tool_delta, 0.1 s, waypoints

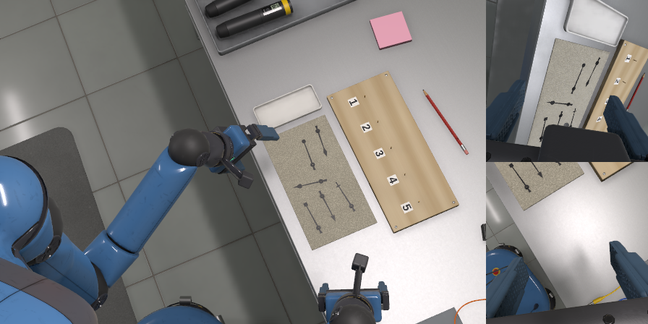R 64 1534 273, 5 90 43, 100 -6 0, 94. L -124 1561 573, 47 84 28, 72 -55 42, 94. Camera 1672, -9 94 33, 100 9 0

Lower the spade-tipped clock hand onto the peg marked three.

R500500500500500500500 L483500505498500524500
